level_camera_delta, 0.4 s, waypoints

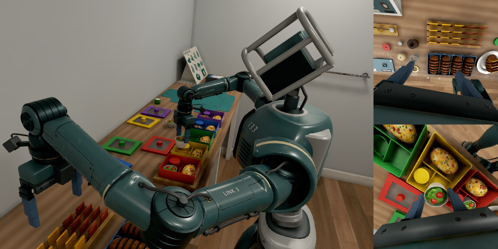R 26 600 1156, 0 100 -1, 53 -1 -85, 56. L -248 434 484, 0 100 0, 44 0 90, 102. Base. Camera 714, 3 42 91, 100 -8 0

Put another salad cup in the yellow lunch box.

R501532493500501500496 L500500500 B500500500
